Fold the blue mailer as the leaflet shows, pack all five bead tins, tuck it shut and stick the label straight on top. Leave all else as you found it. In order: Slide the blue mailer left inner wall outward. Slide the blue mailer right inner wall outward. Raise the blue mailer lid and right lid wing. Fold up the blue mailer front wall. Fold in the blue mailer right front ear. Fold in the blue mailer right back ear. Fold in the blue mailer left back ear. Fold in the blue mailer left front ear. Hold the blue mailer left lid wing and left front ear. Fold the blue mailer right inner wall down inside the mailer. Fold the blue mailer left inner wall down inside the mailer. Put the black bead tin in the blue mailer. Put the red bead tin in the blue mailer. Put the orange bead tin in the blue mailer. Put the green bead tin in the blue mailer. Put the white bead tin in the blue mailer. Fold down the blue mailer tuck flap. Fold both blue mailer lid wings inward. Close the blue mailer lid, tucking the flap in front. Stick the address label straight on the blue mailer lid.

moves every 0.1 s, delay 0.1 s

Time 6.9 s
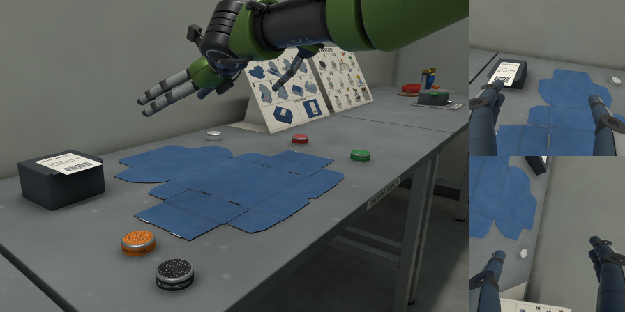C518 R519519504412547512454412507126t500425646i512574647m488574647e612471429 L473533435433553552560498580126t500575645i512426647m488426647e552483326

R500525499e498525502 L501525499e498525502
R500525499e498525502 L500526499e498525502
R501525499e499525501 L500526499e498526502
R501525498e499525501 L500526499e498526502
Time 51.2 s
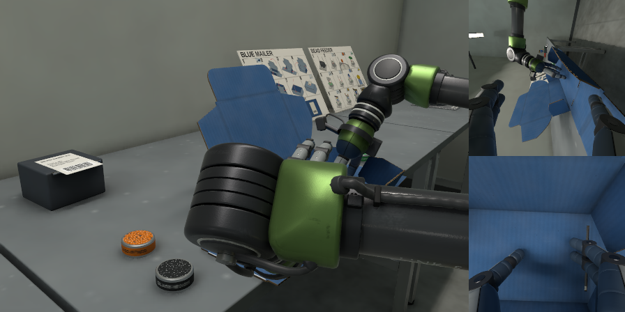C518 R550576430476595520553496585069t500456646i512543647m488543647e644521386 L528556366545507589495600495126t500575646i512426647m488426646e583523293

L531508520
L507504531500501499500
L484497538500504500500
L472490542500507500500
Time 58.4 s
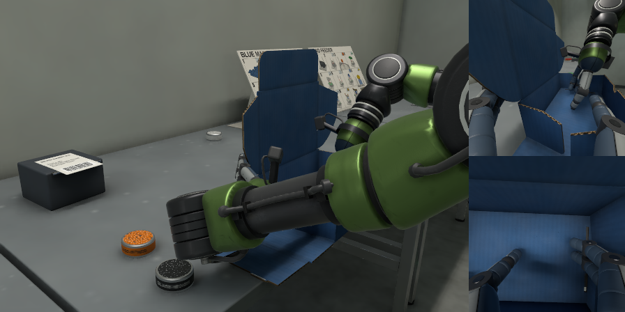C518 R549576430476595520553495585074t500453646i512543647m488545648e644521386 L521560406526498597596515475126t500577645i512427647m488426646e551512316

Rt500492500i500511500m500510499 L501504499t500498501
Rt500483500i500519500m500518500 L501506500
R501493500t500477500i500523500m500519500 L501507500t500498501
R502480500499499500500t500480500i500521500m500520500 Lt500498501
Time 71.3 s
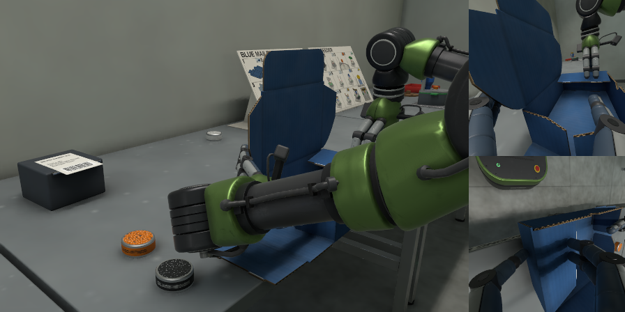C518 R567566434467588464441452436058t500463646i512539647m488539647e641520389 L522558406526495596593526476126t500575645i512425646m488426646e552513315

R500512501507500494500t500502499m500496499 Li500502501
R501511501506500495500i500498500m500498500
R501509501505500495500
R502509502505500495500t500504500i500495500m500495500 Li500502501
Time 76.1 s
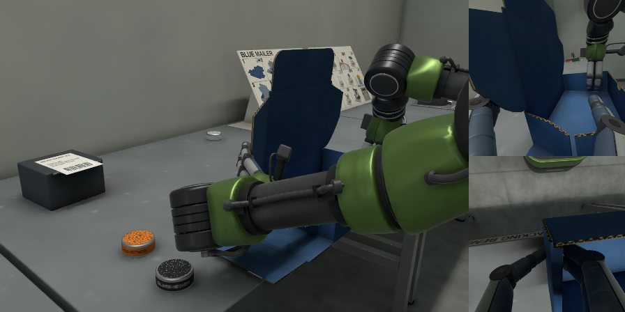C518 R570574437482598500436489424003t500493642i512512644m488512645e645522383 L522557406526494596593529477126t500575645i512426646m488426646e553513314

R502515501t500519489m500481492 Lt500507497
R502515501501500499500
hold
R502513501 Li500501501
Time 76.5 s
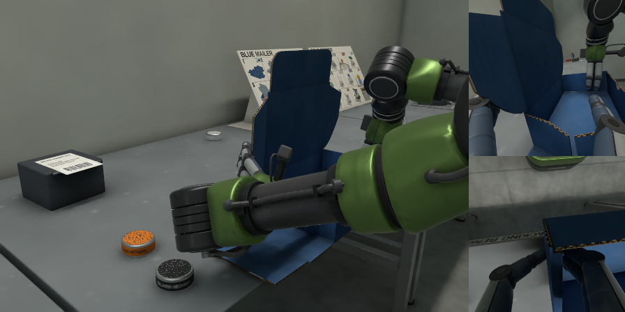C518 R570575438482598503436491424002t500493641i512513644m488513644e645521383 L522557406526493596593530477126t500576645i512426646m488426646e553513315

R502508501 Lt500506498
R502504501
R502503500 Lt500504498
Lt500503498i500502501
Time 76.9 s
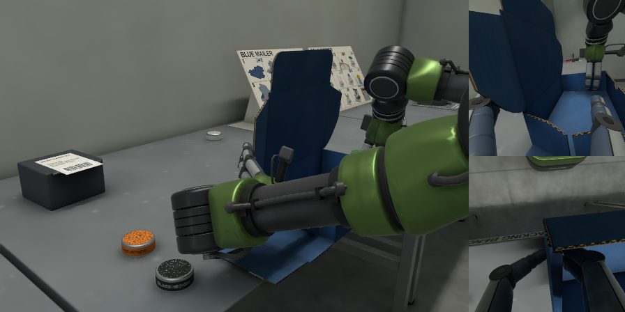C518 R570575438483598503436491424003t500493641i512513645m488513645e645522383 L522557405526493596593529477126t500579645i512425647m488426646e553514314

Lt500501498
Lt500502498
hold
Li500502500
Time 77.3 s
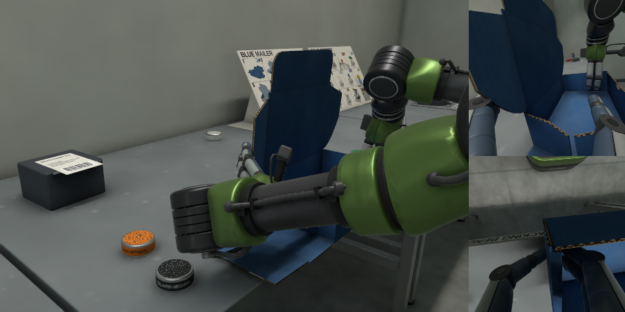C518 R570575438483599503436491424003t500493641i512513645m488513645e645522383 L522557406526493596593529477126t500575646i512426647m488426646e554514314

R502504501500500500500t500516491i500482493m500482493 L504506498t500498498i500501500m500504500
R502503501498499503500t500512494i500486495m500486495 L504496498504499504500t500489499m500512500
R502502500497499507500t500509496i500488496m500488496 L504486495504496504500t500490499i500499500m500512500
Rt500507498i500490497m500490497 L499481482504491503500t500490499m500511500
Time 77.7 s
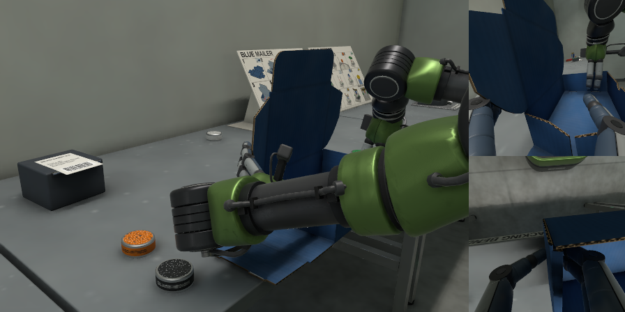C518 R570575438481598501437489423003t500493641i512513645m488513645e645522383 L522557406526494596593530477117t500565646i512427647m488435647e554514314

Rt500506498i500492497m500491497 L492481468503485503500t500489500m500511500
Rt500505498i500493498m500492497 L484491452502481501500t500488500m500511500
Ri500494498m500492497 L482499446502480502500t500488500m500511500
Rt500504498m500493497 L493494455503486507500t500488500m500511500
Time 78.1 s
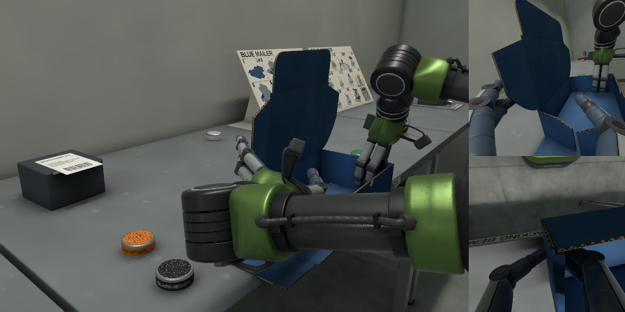C518 R570574438477597500438485423004t500492642i512513645m488514646e647522382 L519552395509492599594532494098t500552646i512426647m488448647e566520303

Rt500504499m500493498 L511484471502495515500t500488500m500511500
Ri500495499m500494498 L530472492501504522500t500488500m500512500
Rt500504499 L540467507501509526500t500495500m500511500
Rm500493498 L543468517501512528500t500495500m500505500
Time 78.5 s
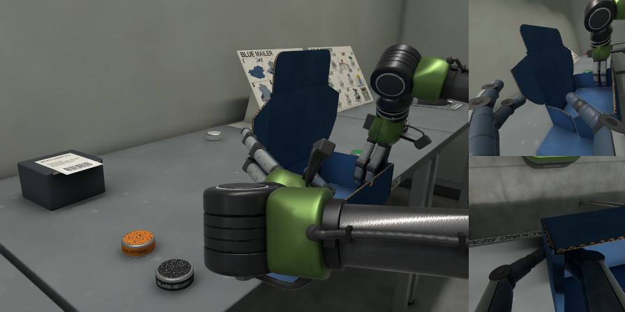C518 R570574438477597500438485423005t500492642i512513646m488514646e647522382 L522546385505492600587548500076t500537646i512426647m488462647e579522295

Ri500494498 L540471523500513529500t500499500m500501500
Rt500505499 L536477527500513529500t500495499i500505501m500502499
L532481530500513529500t500498500i500504500m500503500
L528487534500513529500i500511499
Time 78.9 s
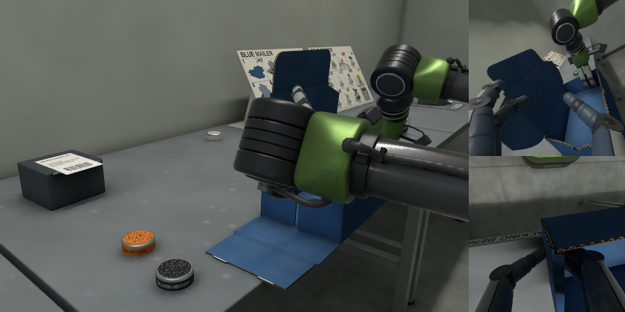C518 R570574438477597500438485423005t500492643i512513646m488514646e647522382 L536537393522496598565575488069t500534645i512429647m488466646e584523293

L524491537500513529500i500510499
L520496541500513529500i500510499
L516501545500513529500i500511500
L511507549499513529500i500512500
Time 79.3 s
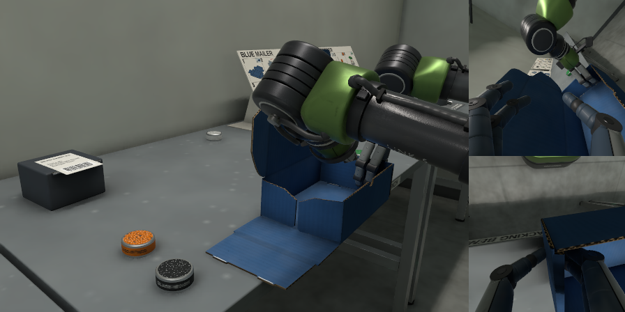C518 R570574438477597500438485423005t500492643i512513646m488514646e647522382 L544534406536506593534592481062t500534646i512441647m488468647e581522297

L508512552499513529500i500512500
L505517555499512528500i500512500
L504520556500511527500i500512500
L508518551500507519500i500512500
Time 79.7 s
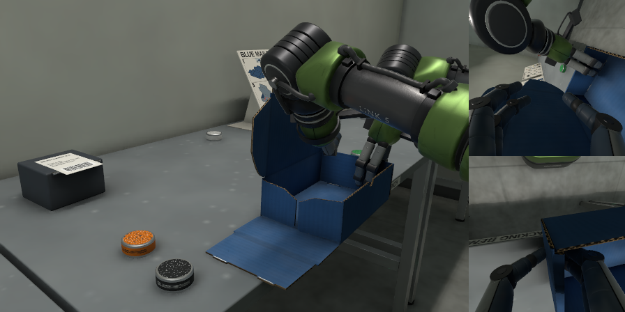C518 R570574438477597500438485423004t500492643i512513646m488514646e647522382 L547539424546521586498597478054t500533646i512456647m488468647e573520309

L514514543t500498500i500501500m500501500
L519511536t500494499i500501500m500504499
L521509533t500499500i500501500m500500499
L523508533499500500500t500502500i500506500m500499500
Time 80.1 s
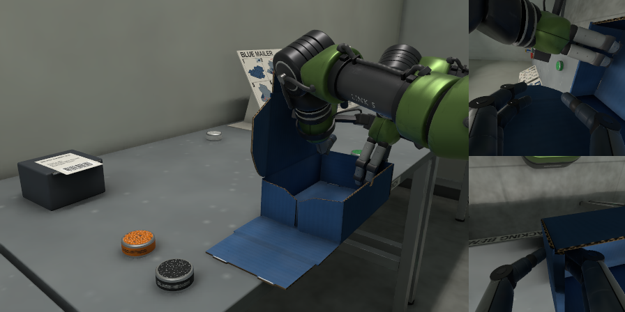C518 R570574438477597500438485423004t500492643i512513646m488514646e647522382 L551544439547527584485596478047t500530645i512462647m488470646e570517320

L522507531
L516505522
hold
hold
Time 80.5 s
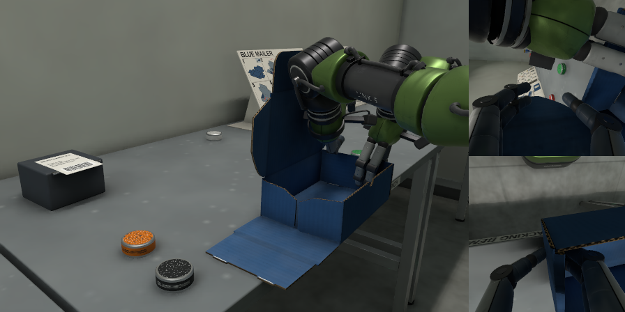C518 R570574438477597500438485423004t500492643i512513646m488514646e647522382 L558547449547527584485596477048t500533645i512467647m488469647e570514328

hold
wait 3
Rt500505498i500495499 L501499498
hold
hold
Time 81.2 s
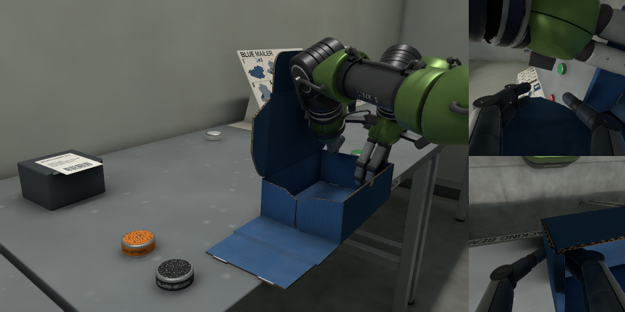C518 R570574438477597500438485423005t500492643i512513646m488514646e647522382 L558547449547527584485596477048t500533645i512467647m488468647e570514328

L501499499
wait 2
L498506499500498499500
L495512499499496498500
L495516499
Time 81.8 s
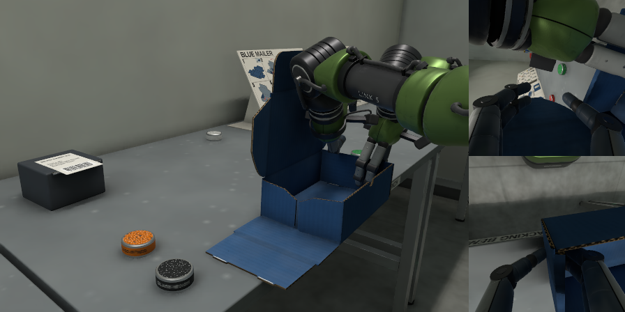C518 R570574438477597500438485423004t500492643i512514646m488514646e647522382 L558547449547527584485596477048t500533645i512467647m488468647e571514328

L497515499
L500513499
L500512499
hold
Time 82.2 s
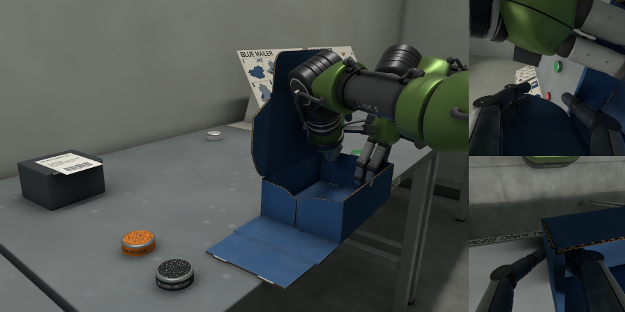C518 R570574438477597500438485423004t500492643i512514646m488514646e647522382 L556552449545527585487596476045t500530645i512467647m488468647e570514327

L501507500t500507501
Lt500511502
L501504500t500513503
Lt500515503
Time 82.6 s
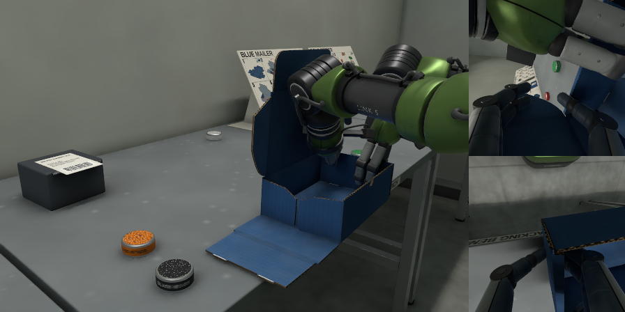C518 R570574438477597500438485423005t500492643i512513646m488514646e647522382 L556553449544527585487596476040t500525644i512467647m488468647e570514328

Lt500517503
Lt500518502
Lt500519502
L501508500t500520502
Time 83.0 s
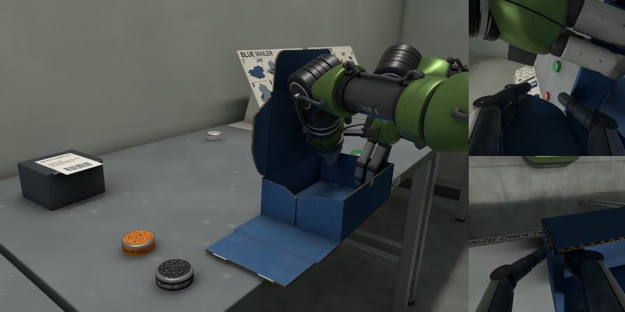C518 R570574438477597500438485423005t500492643i512513646m488514646e647522382 L556553449544527585487596476041t500526644i512467647m488468647e570514328

L501511500t500522502
L501514500t500523502
L501516499t500525502
Rt500506497m500494498 Lt500527502
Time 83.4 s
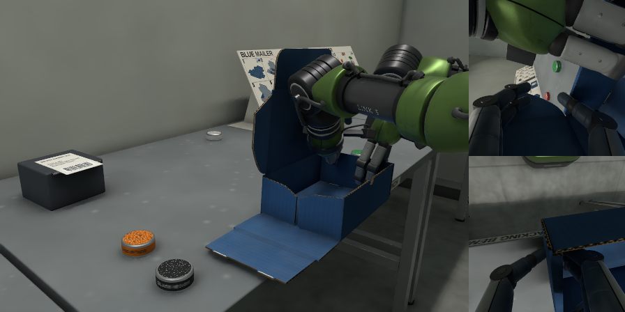C518 R570574438477597500438485423005t500492643i512513646m488514646e647522382 L557553449544527585487596476039t500524644i512467647m488468647e570514328

R501503500499500500500 Lt500530502
Lt500533502
Lt500536501
Lt500538501
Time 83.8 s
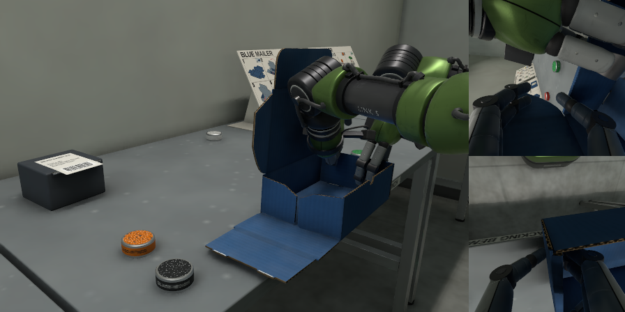C518 R570574438476597500438485423005t500492642i512513646m488514646e647522382 L556554449544527586487596477038t500523644i512467647m488468647e570514328

Lt500540500
Lt500541500
Lt500541500
Lt500541500
R500504499 L501515499
R501506499 L501516498
R501507499 L501517497t500541499
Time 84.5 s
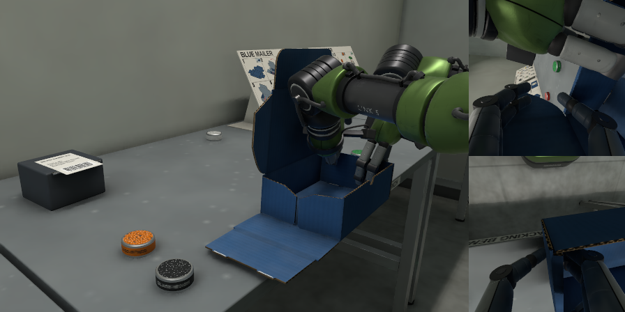C518 R570574438476597500438485423005t500492642i512513646m488514646e647522382 L556553449544526586487596477040t500525644i512467647m488468647e570514328

R501508500
R501509500
R501509500
R501509499
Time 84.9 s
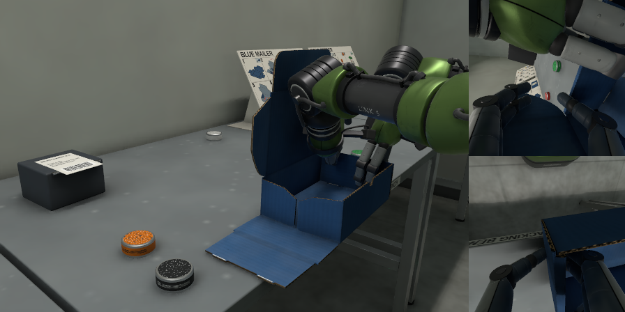C518 R570575438476597500438485423004t500493642i512514646m488514646e647522382 L556553448544526586487596477040t500525644i512467647m488468647e570514328

hold
hold
hold
R500505500t500503499i500496499m500494499 L502515498
R500503500t500501500i500499500m500498500 L501512498
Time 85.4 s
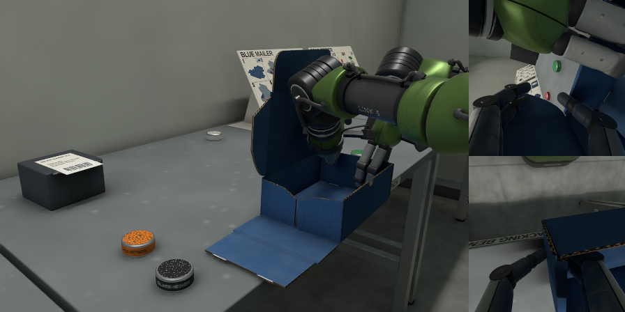C518 R570575438476597500438485423004t500493642i512514646m488514646e647522382 L556553449544526586487596477040t500525644i512467647m488468647e570514328

R500502500t500499500i500501500m500501500 L501510498
R500500500 L501508498
L501506498
L501505498
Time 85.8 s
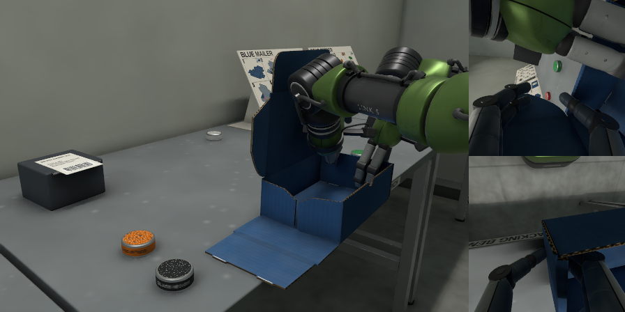C518 R570575438476597500438485423007t500491642i512515647m488516647e647522382 L556552449544526586487596477044t500529645i512467647m488468647e570514328

L501505497
L500505497
L500506496
Lt500529498
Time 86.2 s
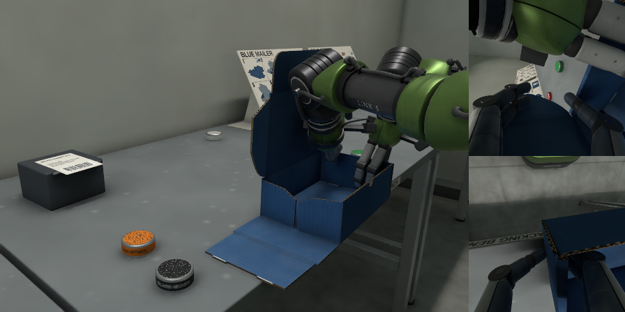C518 R570575438477597499438485423008t500491642i512516647m488517647e647522382 L557550449544526586487596477051t500536646i512467647m488468647e570514328

Rm500498499 Lt500527498
Ri500498499 Lt500525498
Lt500523498
Lt500522498
Rm500498499 Lt500521498
Ri500498499 L500510496t500520499
L500511496t500519499
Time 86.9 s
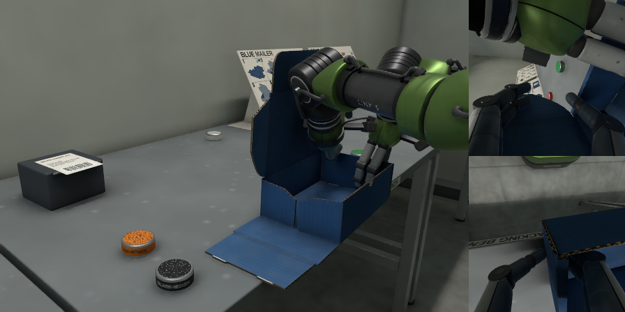C518 R570575438477597499438484423007t500491642i512515646m488516646e647522382 L557550449545526586488597477053t500538646i512467647m488468647e570514327

L500513496t500519499
L500515496t500518499
L500516496
Rt500501499 L500515497t500520500
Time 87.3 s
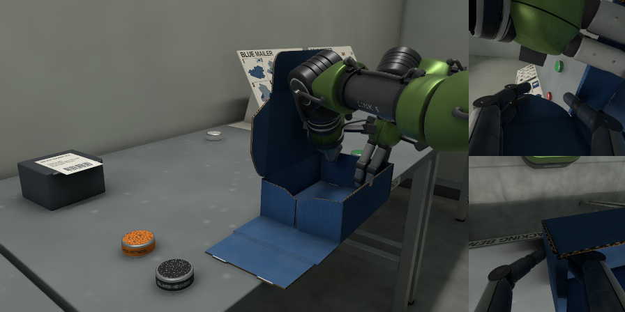C518 R570575438477597499438485423007t500491642i512515646m488516646e647522382 L556551449545526586488597477048t500533645i512467647m488468647e570514327

R501500500
Lt500524501
R501500501m500498500 Lt500526501
hold
R501500501i500498500 Lt500528500
R501500501m500497499
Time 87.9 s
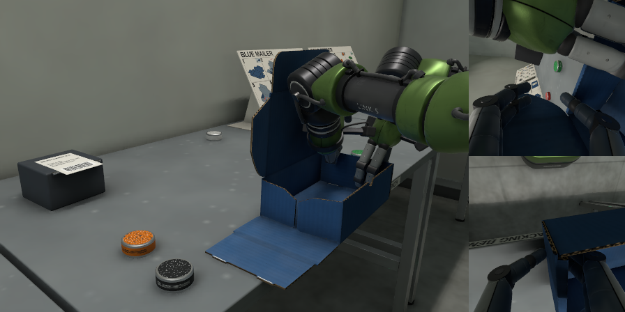C518 R571575438477597499438485423008t500491641i512516646m488516647e647522382 L556552449544526586488596477045t500530645i512467647m488468647e570514328

Rt500501500 Lt500529500
R501500501i500497499 Lt500530500
hold
R501500502 Lt500531500
Lt500532499
Rt500500501
Lt500532499
Rm500496499 Lt500533499
Ri500496499
Rt500500499m500496498 L501512497t500533499
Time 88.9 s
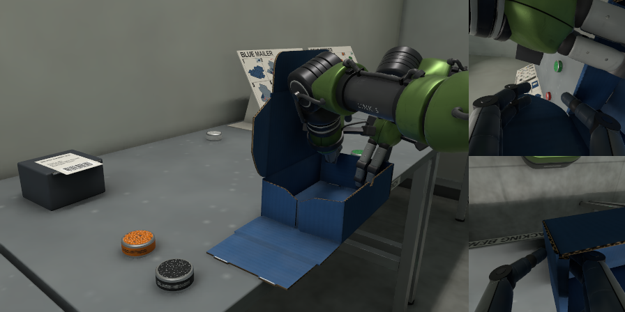C518 R571575438477597499438485423007t500492642i512515647m488516647e647522382 L556552449544526586488596477046t500531645i512467647m488468647e570514328

R501501501 Lt500534498
R503501499m500496498
R506500497i500496498
R507500496
R507500496
R506500497
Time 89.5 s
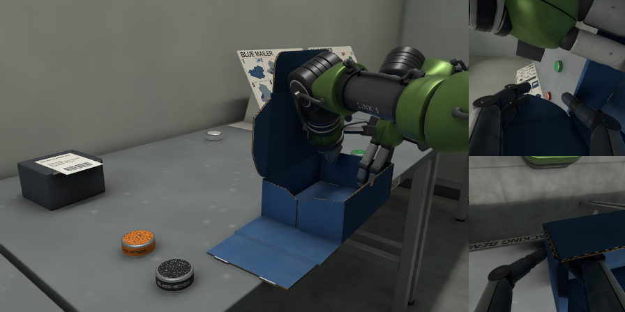C518 R572575437477597499438484423007t500491641i512515646m488516646e649522382 L556552449544526586488597477047t500532645i512467647m488468647e570514328

R505501498m500495499
R504501498
R504501499
R504501499
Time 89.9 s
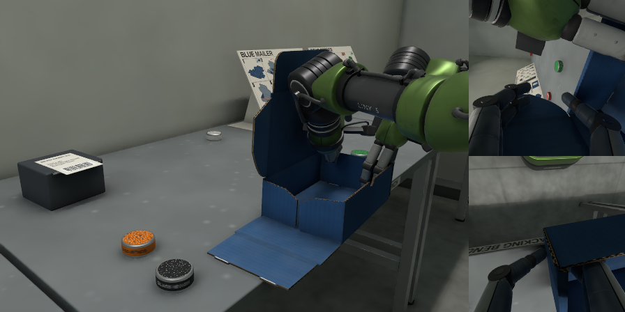C518 R573575436476597499438484423007t500491641i512515646m488516646e650522381 L556552449544526586488597477047t500532645i512467647m488468647e570514328

R504501499 Lt500534498
Ri500497499
hold
hold
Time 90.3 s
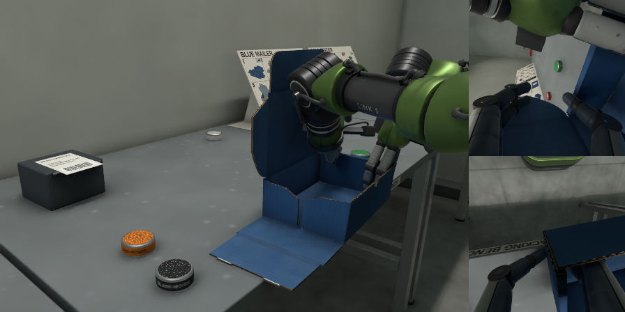C518 R574576436477597499438485423007t500491641i512515646m488516646e651523380 L556552449544526586488596477048t500533645i512467647m488468647e570514328

hold
R500500501t500496501i500502500m500500499 L501501497499499500500t500537497i500496500m500495500
R499499501t500481503i500513500m500511499 L499490495t500543494i500490500m500489500
R498499502t500475504i500520500m500518499 L493484485499498500500
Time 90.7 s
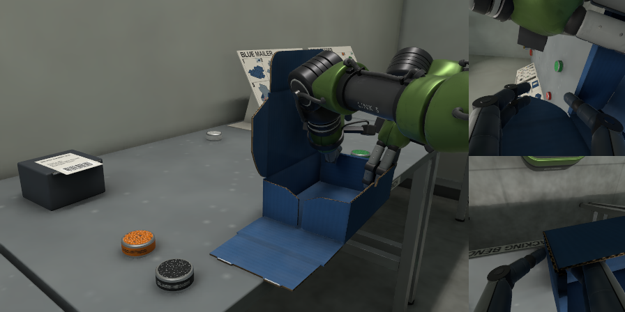C518 R574576436477597499438485423010t500489642i512516646m488517646e651523380 L556550449544526586488596477056t500539646i512466647m488466647e570514327

R496498503t500481502i500516500m500518499 L485483471m500493500
R495498503t500491501m500509501 L476485455t500525494
R495494502500499501500i500502500 L471485446500500500500t500512497
R495479502500496504500t500499500 L467482440504501499500t500480504i500499500
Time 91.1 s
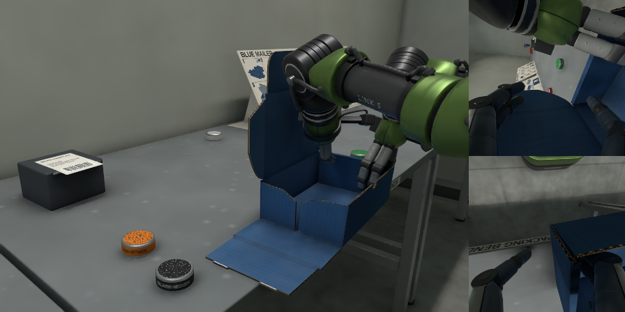C518 R573575437477597499438484423049t500467645i512533646m488534646e650523381 L551545440542527586488596475098t500573641i512458647m488458647e571517322

R495462502498493509500t500499500 L466484436507501497500t500473505
R497452502496492514500 L464493433509501495500t500477503
R498451500493493518500 L461504433510501495500
R494460497490498517500 L459516434509501496500
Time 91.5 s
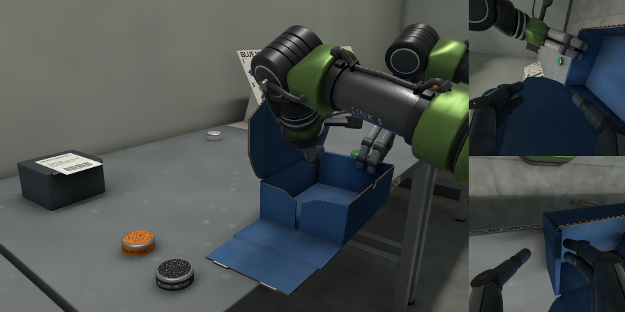C518 R571563438467594494445476420050t500466645i512533646m488534647e651522381 L539540418544520588491598482073t500547645i512457647m488457647e573520309

R487471493488504514500 L458524436508501496500t500498500
R480483488485510510500 L459530438507501497500
R475491485484514507500 L462531442506501497500
R473494484483516506500 L474522460
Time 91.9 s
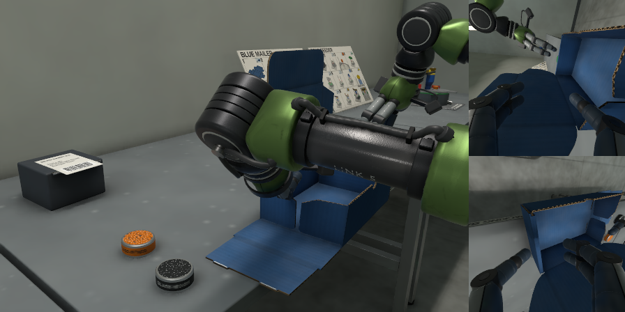C518 R566553435451586484447456428050t500466645i512533646m488533647e651522381 L524548396546509589496600492070t500544645i512457647m488457647e572521302

R472496484482516505500 L487511479
R473495484482516505500
R473496484482516504500
R475498485482516505500
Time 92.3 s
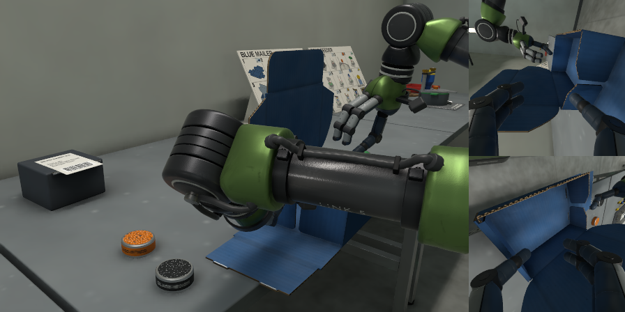C518 R556552429442578477438440450050t500466645i512533646m488533647e646522385 L519553389546506589497600495070t500544645i512457647m488457647e570521300

R476503486484515503500
R481522488491511497500
R485540491499506490500
R491551494503502487500
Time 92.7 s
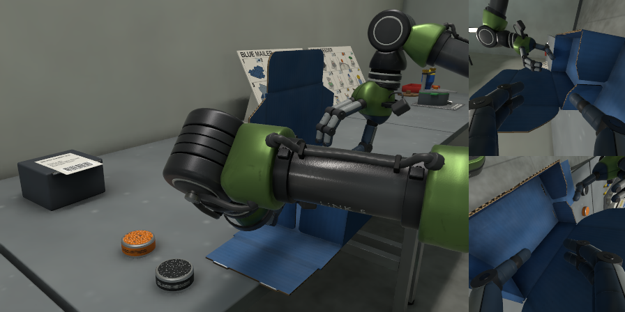C518 R548555425438574475432433471050t500466645i512533646m488533647e642521387 L519552389546507589497600494070t500544645i512457647m488457647e570521300

R495550497505500488500
R499542499503500492500
R500532499
R502519499501500499500
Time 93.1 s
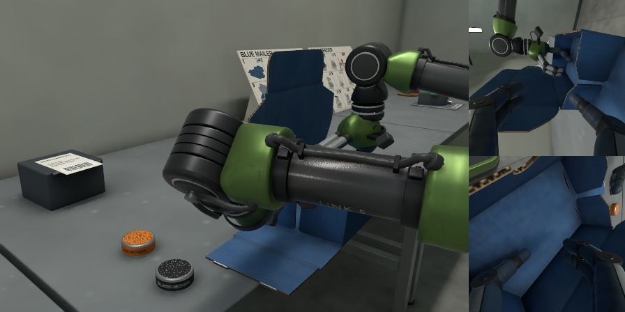C518 R546572424448583478424444469050t500466645i512533646m488533647e637520388 L519553389546507589497600494070t500544645i512457647m488457647e570521300

R502510499
Rt500493502
Rt500489503
Rt500487503
Rt500485503
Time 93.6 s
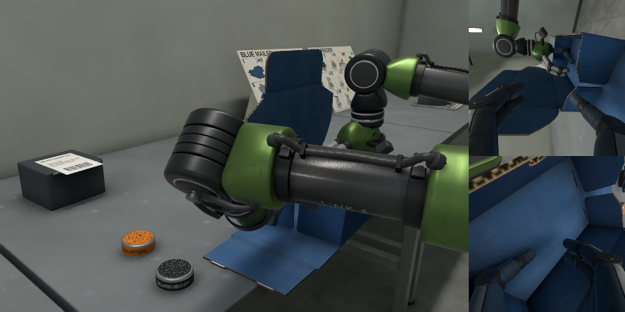C518 R546574424449583479423445468042t500474643i512533646m488533647e637520388 L520552389546507589497600494070t500544645i512457647m488457647e570521300

Rt500484504
R500507498t500482504 L490500504
R500509499t500481503 L472500512
R500511499t500480503 L457499521500501500500
Rt500478503 L452499528
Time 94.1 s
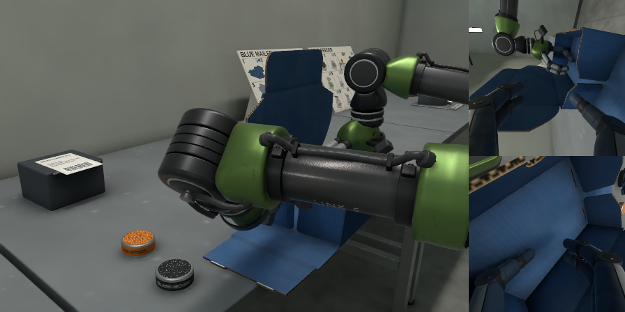C518 R546573424449583479423445468043t500473644i512533646m488533647e637520388 L517553390546507589497600494070t500544645i512457647m488457647e567520302

Rt500476503 L461500526
Rt500475503 L477500518
Rt500473503 L497501498498499501500
Rt500472502 L515503475497499502500m500499500
